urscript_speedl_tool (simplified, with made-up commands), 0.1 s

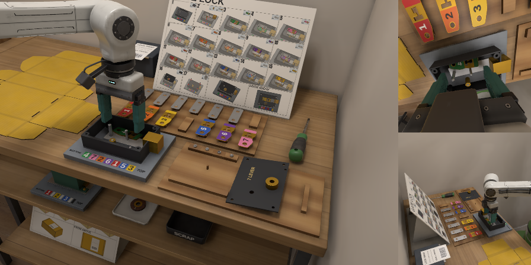R -161 449 638, -2 100 -7, 91 -1 -42, 80. Base. Camera 1368, 2 60 80, 100 -4 0

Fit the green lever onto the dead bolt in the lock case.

speedl(in_tool([0.006, -0.004, 0.066, 0.00, 0.00, 0.00]), a=5)
rq_move(37)
set_base([0.000, 0.000, 0.00])
